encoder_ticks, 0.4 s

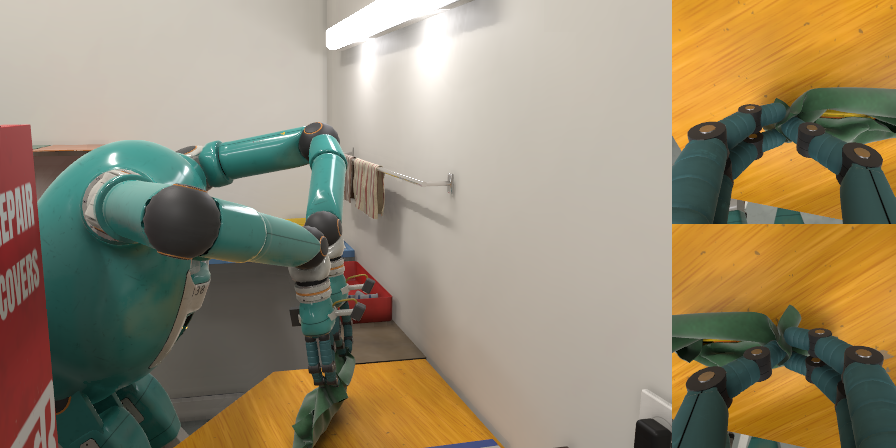R joints 89 86 -78 131 -105 69 -12, 417 -256 814, 16 3 -99, -14 -99 -5, 0, tips 0 -6 143, 12 8 144, -12 6 145. L joints 129 20 -106 93 -85 56 0, 438 -112 812, 15 -7 -99, -16 -99 4, 0, tips 0 7 143, 12 -7 145, -12 -5 144. Torso joints 411. Base. Camera 450 -1302 1276, -2 98 -18, 100 2 0
3055,3024,1163,3539,851,2829,1917,0,0,-6,143,12,8,144,-12,6,145,3515,2274,839,3107,1082,2680,2044,0,0,7,143,12,-7,145,-12,-5,144,411,0,0,2048

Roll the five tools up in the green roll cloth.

3041,3057,1169,3579,857,2805,1922,0,0,6,137,12,-2,140,-12,-4,140,3528,2296,832,3160,1078,2646,2074,0,0,-6,136,12,4,140,-12,3,141,411,0,0,2048
